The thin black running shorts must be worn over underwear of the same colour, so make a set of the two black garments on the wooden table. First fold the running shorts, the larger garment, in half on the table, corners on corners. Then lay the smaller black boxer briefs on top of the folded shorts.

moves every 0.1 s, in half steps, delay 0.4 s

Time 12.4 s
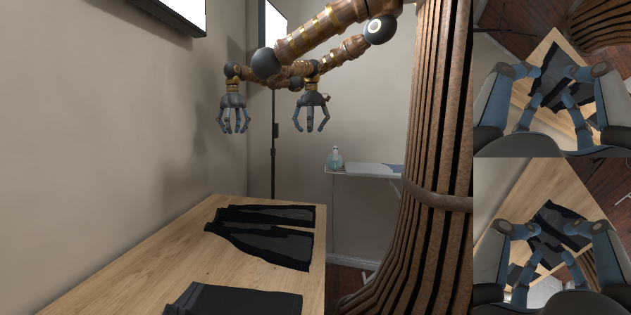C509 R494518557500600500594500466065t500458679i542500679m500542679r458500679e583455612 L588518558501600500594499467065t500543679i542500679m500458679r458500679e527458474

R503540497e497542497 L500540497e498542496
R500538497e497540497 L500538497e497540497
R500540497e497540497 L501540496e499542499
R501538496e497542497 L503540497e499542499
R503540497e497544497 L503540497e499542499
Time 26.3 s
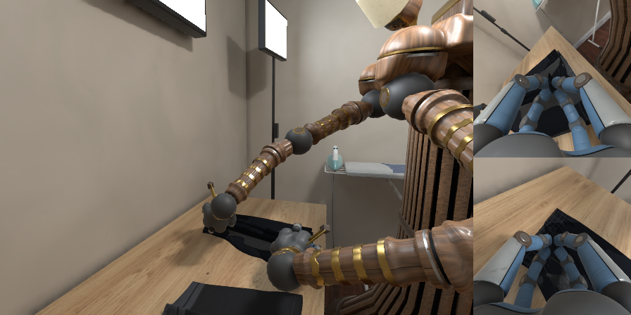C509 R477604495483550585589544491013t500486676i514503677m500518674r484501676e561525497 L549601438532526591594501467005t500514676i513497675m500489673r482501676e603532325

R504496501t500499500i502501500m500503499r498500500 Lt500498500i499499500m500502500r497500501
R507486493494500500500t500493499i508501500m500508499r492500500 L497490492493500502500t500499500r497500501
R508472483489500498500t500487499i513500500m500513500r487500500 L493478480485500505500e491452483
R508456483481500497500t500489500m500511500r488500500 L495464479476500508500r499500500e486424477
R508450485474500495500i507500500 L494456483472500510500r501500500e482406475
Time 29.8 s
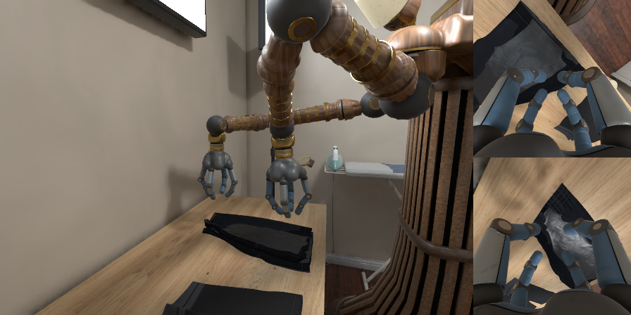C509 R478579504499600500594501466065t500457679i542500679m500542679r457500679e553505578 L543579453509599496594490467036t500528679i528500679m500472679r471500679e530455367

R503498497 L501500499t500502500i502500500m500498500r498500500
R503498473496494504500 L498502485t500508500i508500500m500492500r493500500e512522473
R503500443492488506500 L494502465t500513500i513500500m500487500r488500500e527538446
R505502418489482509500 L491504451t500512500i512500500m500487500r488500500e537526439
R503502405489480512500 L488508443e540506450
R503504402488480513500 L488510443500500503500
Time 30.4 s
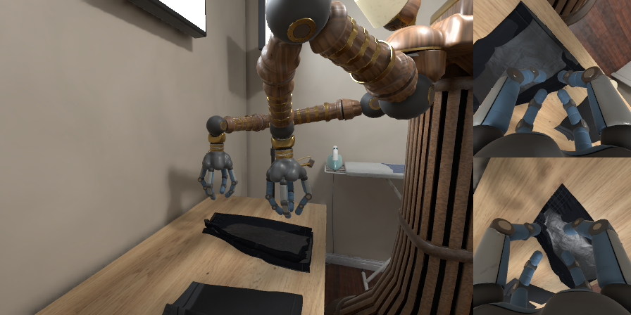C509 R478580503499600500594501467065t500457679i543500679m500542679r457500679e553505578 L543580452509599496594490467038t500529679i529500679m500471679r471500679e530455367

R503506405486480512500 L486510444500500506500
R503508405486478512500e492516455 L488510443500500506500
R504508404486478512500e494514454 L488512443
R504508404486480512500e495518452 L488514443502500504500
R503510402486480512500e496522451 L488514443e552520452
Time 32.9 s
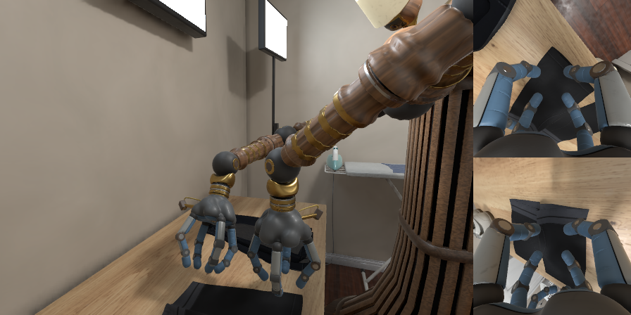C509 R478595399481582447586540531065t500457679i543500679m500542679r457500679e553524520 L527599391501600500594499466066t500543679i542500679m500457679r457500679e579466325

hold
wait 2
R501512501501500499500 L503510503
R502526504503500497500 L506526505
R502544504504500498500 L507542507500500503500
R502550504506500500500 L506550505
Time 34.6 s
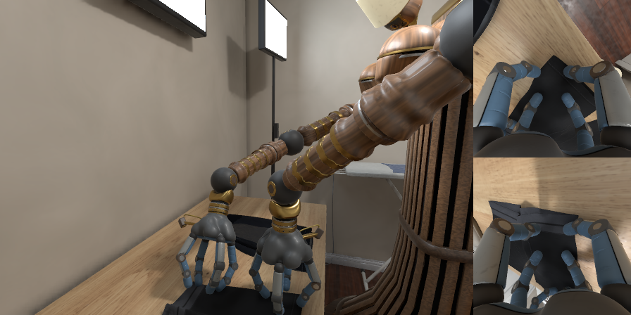C509 R478609399483585451587536533065t500457679i542499678m500542678r457500679e557528512 L528612392499600499594500466066t500543679i542500679m500457679r458500679e576478324

hold
Rm501502501
Ri503502501
R504500504500502500500i504502501 L503502503500502500500
R506502511504506498500m501503501 L504502504500506500500
R508506521508512497500 L506500508503510500500
R513508531515516492500i504503502m502503501 L509500511503514500500
R516512539519518491500i505503502 L511502515500518500500r500499501
R517514543522520491500m503505501 L509502517500520500500t500501500
R518516546524520489500i508504503m504506502 L509502517501522499500
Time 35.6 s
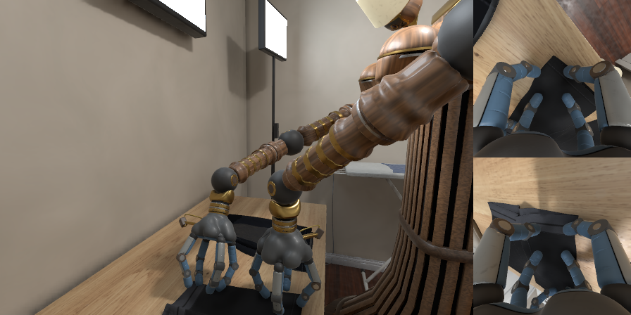C509 R478609401482587453588535531065t500457679i541499678m499542679r457500679e556528513 L528612392499600499593500463066t500542679i542500679m500457679r457501679e575478325

R519516544523520486500 L511502515501522499500r501499500
R522516544522520485500i511505503m505508503 L512502516503520500500r501498500
R523516546519520485500i512505504m505509503 L512502516503520500500
R525516547519520485500i513505504 L512502516501520499500
R526514548521520484500i514505504m504510503 L511502518501520499500
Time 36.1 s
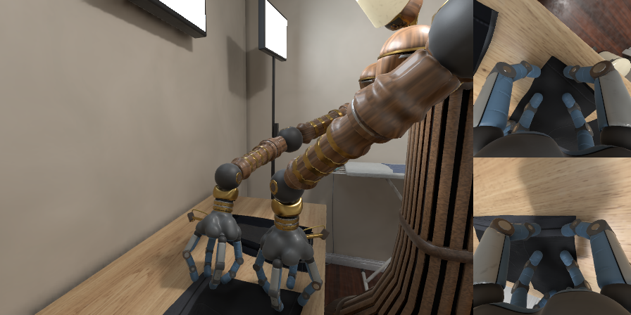C509 R482611411483595473595523520062t500457679i538498677m498539677r457500679e555524512 L530612395500600499585500448066t500543679i542500679m500457679r457501679e572477326

R526514546519520485500i514505504m504510503 L509502517501520499500
R524512539515518487500i514505504m504509503 L509502514501516499500
R520508529511512488500i513504504 L508502510501512499500
R514506518505506494500i512503504m503507503
Ri510502503 L504502504
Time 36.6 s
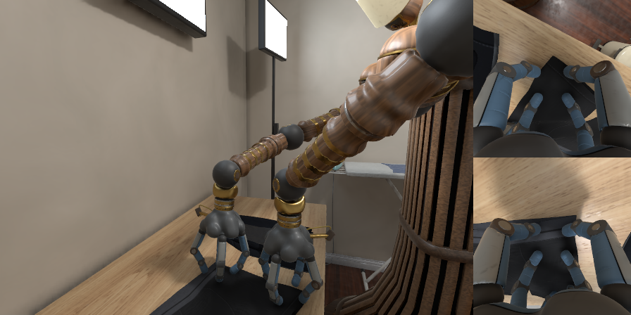C509 R486612421492599491599508506064t500457679i540500678m500541678r457500679e556522509 L532612398499600499575500434066t500543679i542500679m500457679r457500679e570476327

Ri509501502m500504501 Lm501499500
R504506504i508500502m500503501 L503502503500502500500
Rt500499500m499502501
Ri507499502
Rm498501501
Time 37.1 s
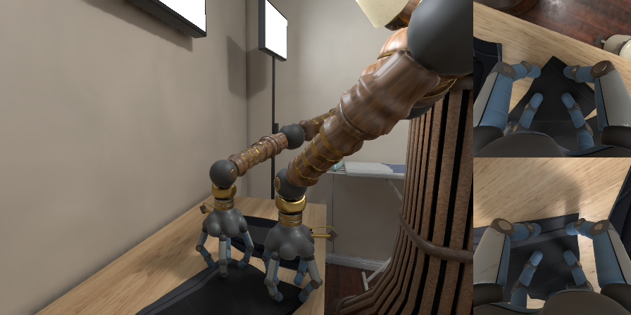C509 R490612427500600500600500497069t500458679i545503680m503546680r457500679e556521507 L533612400500600500569500428066t500543679i542500679m500457679r457500679e568476328

Rt500501500i501499501m498497500r502500500 Lt500498500i498500500m501501500r502499500
Rt500504500i495498500m498493499r504500500 Lt500495500i495500500m500504500r505500500
Ri494498499m498493499r504500500 L503504503i495500500
Rt500504500i494499499m499493499r505500500 Lt500495500i495500500m500504500r504500500
Rt500504500i494499500m499494500r505500500 Lt500496500i495500500m500504500r504500500
Rt500504500m500495500r505500500 Lt500496500i495500500m500504500r504500500
Rt500505500i495500500m500495500r506500500 Lt500496500i494500500m500505500r504500500
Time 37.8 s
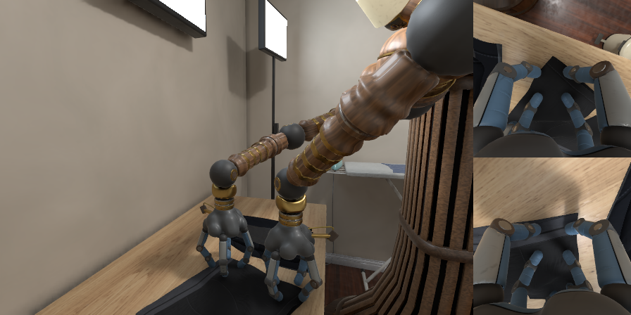C509 R490612427500600500600500497065t500459679i544501679m501543680r458500679e556521507 L533612400499600499569500427063t500541679i541500679m500458679r459500679e568476328

Rt500505500i495500500m500494500r506500500 L503504500501500499500t500496500i494500500m500505500r504500500
Rt500505500i495500500m500494499r506500499 Lt500496501i494500500m500505500r504500501
Rt500505500i495500500m500493499r507500499 Lt500495500i494500499m500506499r504500500
Rt500505500i494500500m500493499r507500499 L503504500t500495500i493500499m500501499r505500500
Rt500505500i494500500r506500500 Lt500494499i493500499r506500500
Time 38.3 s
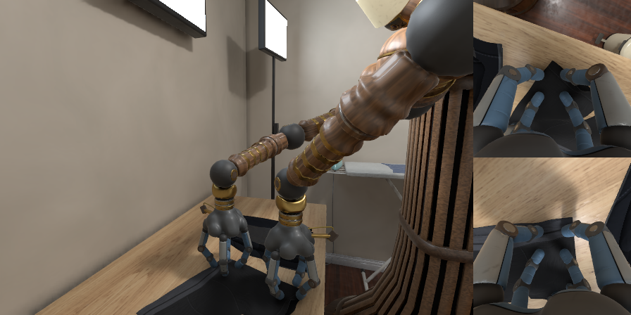C509 R490612427500600500600500497052t500465679i537500679m500536679r463500679e556521507 L533612401499600499569500427053t500534679i533500679m500462679r465500678e568476328

Rt500506500i499500500m500494500r507499500 L504502501t500494500i493500499r502500500
Rt500506500m500495500r507499499 Lt500495500i492500499r499500500
Rt500507499m500494499r503499498 Lt500495500i492500499
Rt500507499m500493499 L501504501t500495500i492500499
Rt500507499r501499499 Lt500495500i492500499r500501500
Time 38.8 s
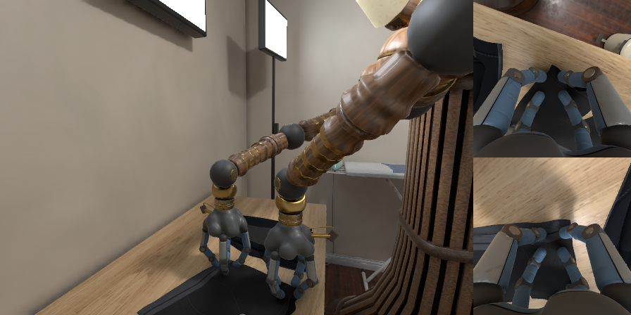C509 R490612427500600499600500497037t500472679i530500679m500528679r469501680e556521507 L533612400499600500569500427044t500526679i527500680m500463679r469500679e568475328

R503504503t500506500i501500500m501494500 Lt500495500i492500498
R503504503t500506499m501494499 L501504499t500495500i491500498
Rt500507499m501493499 Lt500495500i491500498
Rt500507499m500498499 Lt500494499i497500498
R503506503t500505500 L500502500t500494499
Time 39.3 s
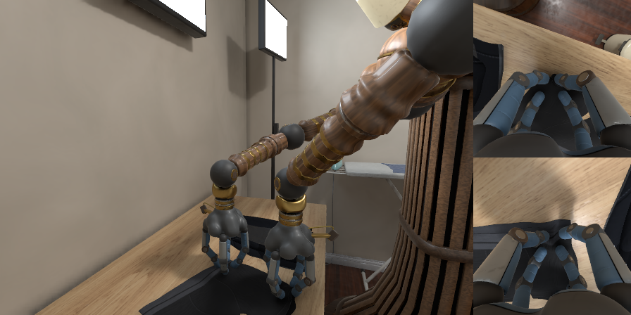C509 R490612427499600499600501497023t500480680i531500679m499523679r470500679e556521507 L534612401500600500569500427036t500519679i520500681m500464679r467499679e568475328

Rt500505500 Lt500494499
Rt500505500 L501504501t500490494i481500490m500515494r515501493
Rt500506499 Lt500480486i465501478m500532484r532501483
Rt500506500 Lt500472478i454502464m500542474r542501472
Rt500512493i484500493m500483491r518500492 Lt500476481m500530480r529501480
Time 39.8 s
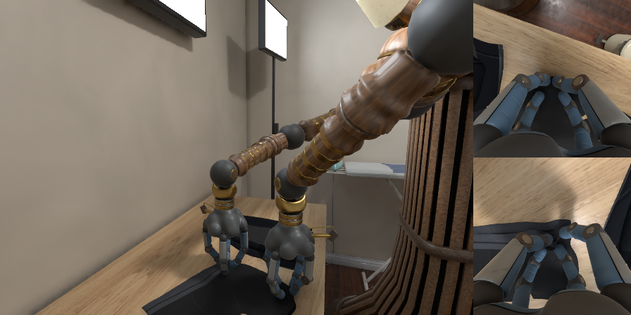C509 R490612427500600499600500497011t500489679i532500679m500520679r470500680e556521507 L534612400500600500569500427029t500512679i517499680m500463679r467499679e568475328

R504504504t500523483i467500482m500466478r534500480 Lt500476481m500526482
Rt500531475i458500472m501455466r545500469 L501502499i461504467m503524484r524501483
R503504503t500529477i466499476r536501473
Ri469498478r531501477
Rt500528478 L501502501
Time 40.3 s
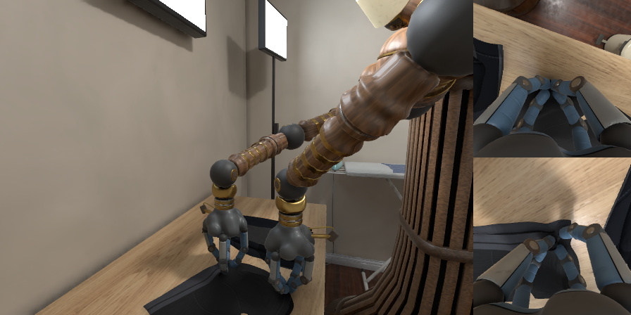C509 R490612427499600499600501497005t500496680i529500678m499520679r473500679e556521507 L534613401500600500569500427003t500504675i508496676m497482671r485499671e568476328

hold
L501502501
hold
L503504500
hold
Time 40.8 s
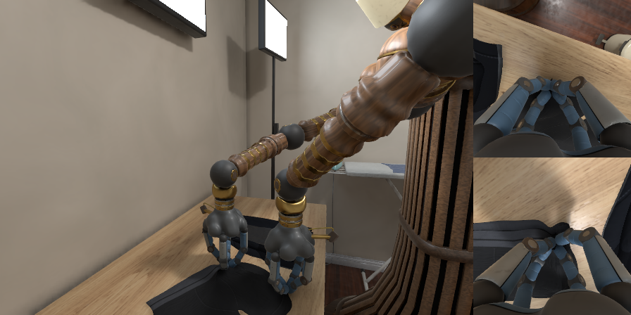C509 R490612428499600500600501497000t500497677i519502673m500516677r485500673e556521507 L533613400500600500569500427004t500504675i509496677m497481671r485499671e568476328

L503502500
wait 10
R503498503 L501498501
hold
hold
hold
Rm499459468r527500479 Lt500478483i461504467
Rt500515487i480497487m499471479r517500487 Lt500489490i474504478m503516490r515501490
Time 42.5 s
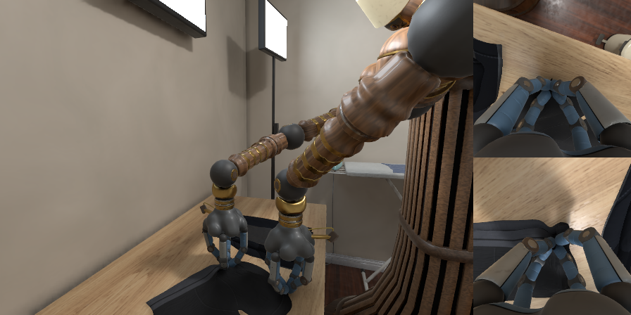C509 R490612428499600500600501497000t500497677i518503673m501516677r488500672e556521508 L533613400500600500569500427004t500504675i509496677m497481671r485499671e568476328

Rt500488498i503497499m499499495r493500500 Lt500515501i505504495m503496501r493501502
Rt500464501i521497505m499523501r473500506 Lt500534505i528504502m503479507r475501508
R503502500t500463503i525499507m499530504r469502508 Lt500530504i533502503m501474509r470500509
Rt500472502i523500506m500531505r470502507 Lt500523502i529501504m500478506r478500506
Rt500486501i511500502m500519502r488501502 Lt500515501i513500501m500486503r486500503
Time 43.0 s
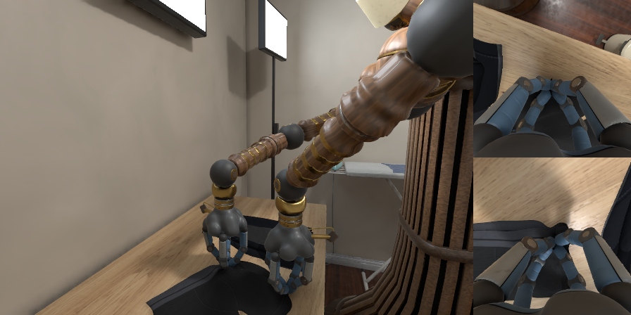C509 R490612428499600500600501497001t500494676i519500672m501514676r486498672e556521508 L533613400500600500569500427007t500509674i510498676m499482671r485500670e568476328

Rt500492500i506500501m500512500r498500500 Lt500506501i504500501m501489503r490500503
R503498503t500497500i502500500m500505500 L501500501t500500501r491500502
R503480506499500501500t500506499i493500498m500490498r509500497 L501484501499502499500t500498500m501492503
R503458508497500503500t500516496i480500493m500475493r521500492 L503462506497504497500r493500502
R502432521495500506500t500525490i467500484m500463484r533500484 L504432517493506499500m500499501r499500501
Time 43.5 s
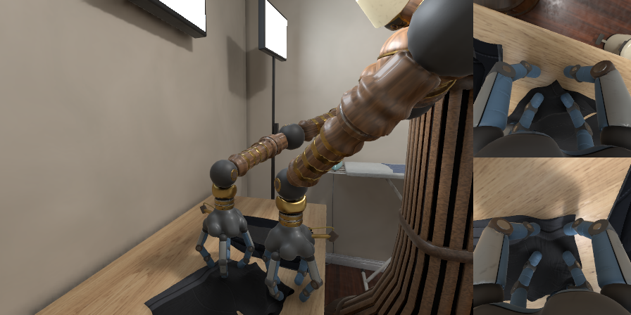C509 R490612427500600499600500497074t500454678i543500678m500548679r455500679e556521507 L534612400499600500569500427067t500545679i543500678m499459678r459500678e568476328

R502414540492498509500t500496502i508500503m500504503r493500503 L507412528489510498500m500504499r504500500e480442522
R498414561488498510500i519500508 L512414541486514495500m500505499r505500499e469464525
R498426574488498510500 L515428552483516495500m500504499e445474539
R495442585486498512500m500508502e493492623 L515442560481516497500m500502499e421474560
R493454594486496512500e503500627 L514454567479518497500e400478577
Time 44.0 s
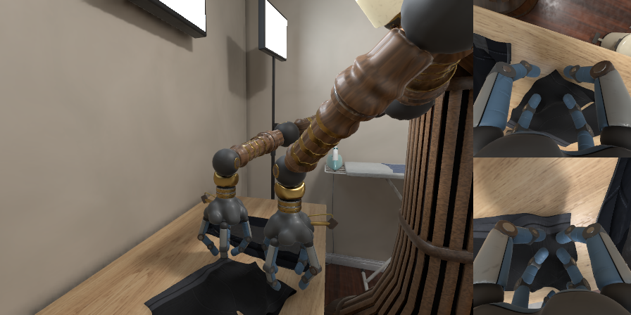C509 R490602430496600497600504497028t500474672i519500669m500521669r480500669e553519516 L534602402500600496566497425071t500543679i543500679m500452680r452500680e567469330

R493464599485496511500e514508627 L516464569479518497500e394490592
R493472602485498511500e524514622 L517474570477518498500e390498605
R493476602486498512500e531518618 L519480571476518500500e389508618
R495480604486498512500e539522612 L517484573476518500500
R492484604486498512500e546524607 L517490570476520502500e408550622
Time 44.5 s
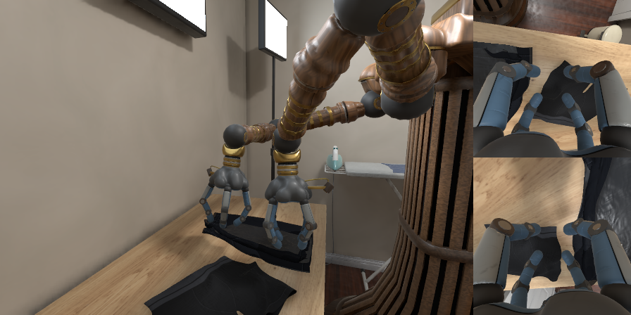C509 R487584454483597483599517499066t500457679i542500679m500542679r458500679e550517558 L537584418501597477552480417066t500543679i543500679m500457679r456500679e545459348

R492488604486498512500e553526602 L517498570476520505500e415568620
R493500602488498513500e561532596 L520512570479518508500
R494514598488496513500e568540586 L519524569482518511500
R499542575488498510500e561552558 L517548553489514515500
R503568544492500506500e548556530 L514570532501510517500
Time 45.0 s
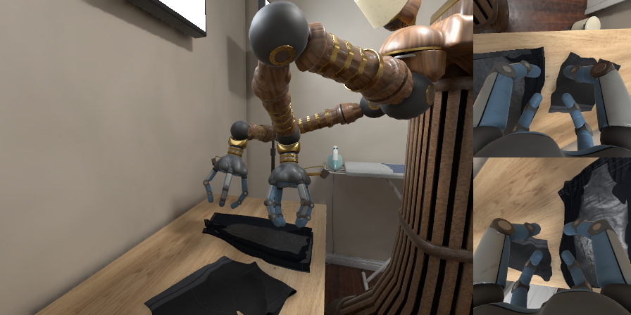C509 R484579482472591470596529498066t500457679i542500679m500542679r458500679e562522590 L541581437494590457538462416066t500543679i543500679m500457679r456500679e518467381

R503578514496500504500e530550506 L509576511506506514500
R500570500 L504568498506502508500
R498560493 L501556493504500504500
R495548493 L498546490
R488536486 L494536486
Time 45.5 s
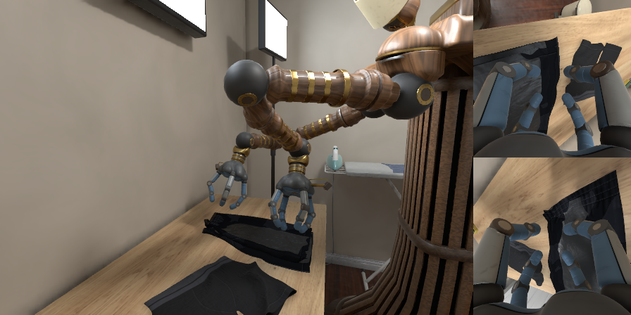C509 R483592498465585461593537496066t500457679i542500679m500542679r458500679e577535604 L544595448477585452533460414066t500543679i543500679m500457679r457500679e508484409

R482528478 L489526479501500501500
R477514471 L486512471
R473502467 L483502463
R472492469 L483494463
R472486469 L483490463e510468460
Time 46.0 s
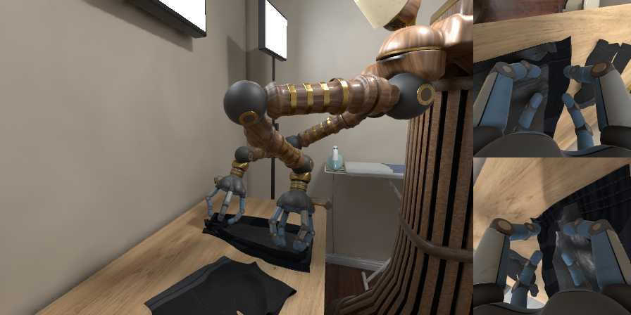C509 R480605495465585462593537496066t500457679i542500679m500542679r458500679e576541598 L542607445475585453534463414066t500543679i543500679m500457679r457500679e508492407

R473482470 L483484465e510460463
R476480470 L484480467e511460467
R475480471 L484480467e514464458
R470480470 L483482465e520482445
R474490466 L483490463500500500500e527500432
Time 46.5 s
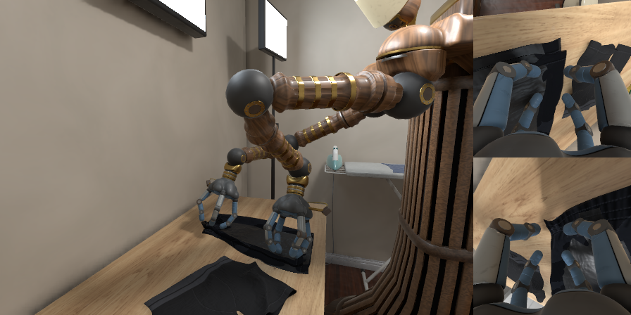C509 R472603486465585462593536496066t500457679i542500679m500542679r458500679e569538589 L537606435475585454534463413066t500543679i543500679m500457679r457500679e511485396

R473488467 L480490463e527494435
R475476471503500500500 L483476465503498500500e529466445
R480460474506500497500 L486458471506494500500
R497448465509502490500 L492446471513488498500
R515448451514504485500 L499446469521482495500
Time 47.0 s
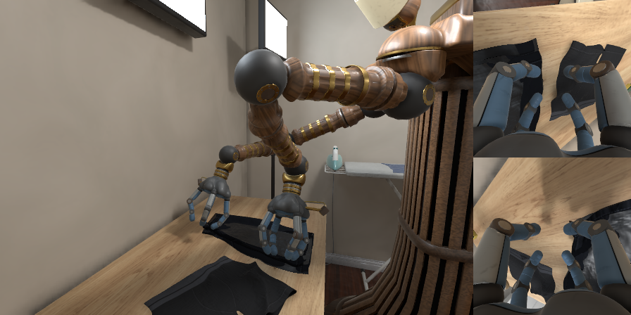C509 R464600477465586462593536496066t500457679i542500679m500543679r458500679e562534579 L531602425476586454534463413066t500543679i543500679m500457679r457500679e517480380

R533462435519504482500 L503458467527478495500
R542480427520504481500e468450408 L506474464528478493500
R548496424519502482500 L507490466525480493500e595490402
R549504426518502484500 L508500467524480495500e599520401
R552512426518504484500 L510510468524480495500e595528414
